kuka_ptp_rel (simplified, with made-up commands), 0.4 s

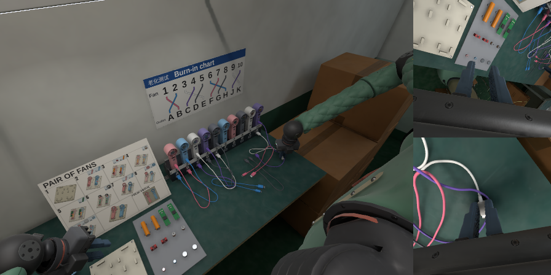R joints 81 67 -122 124 -127 62 -78, 536 -371 18, 11 -7 -99, -54 -84 0, 11. L joints 109 104 -119 126 -75 66 -147, 486 513 255, 14 -48 -87, 24 -83 50, 24. Torso joints 795. Base. Camera 122 372 842, 64 -40 -66, -57 -82 -5

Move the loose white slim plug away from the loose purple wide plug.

R: PTP_REL {A1 0.95, A2 0.88, A3 0.16, A4 4.77, A5 -0.71, A6 2.22, A7 -2.53}
R: GRIP(0.0)
L: PTP_REL {A1 0.00, A2 0.06, A3 0.02, A4 0.04, A5 -0.01, A6 0.01, A7 -0.01}
